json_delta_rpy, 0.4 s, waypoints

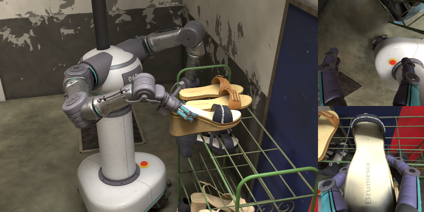R 471 -177 794, 49 62 -61, 78 -62 0, 40, tips 0 -28 95, 8 24 97, -8 23 96. L 220 240 488, 0 0 -100, 0 -100 0, 83, tips 0 50 96, 8 -49 97, -8 -49 97. Camera 981 -1048 1371, -51 71 -48, 82 57 -3

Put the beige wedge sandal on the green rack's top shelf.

{"right": {"position": {"x": 49.0, "y": 63.9, "z": -19.2}, "rotation": {"roll": -1.5, "pitch": 1.0, "yaw": -3.0}, "grip": 0.30, "thumb": {"thumb_x": 0.0, "thumb_y": 36.3, "thumb_z": -16.6}, "index": {"index_x": 0.0, "index_y": -30.0, "index_z": -12.9}, "middle": {"middle_x": 0.0, "middle_y": -30.5, "middle_z": -13.0}}, "left": {"position": {"x": -0.1, "y": 0.1, "z": 0.0}}}
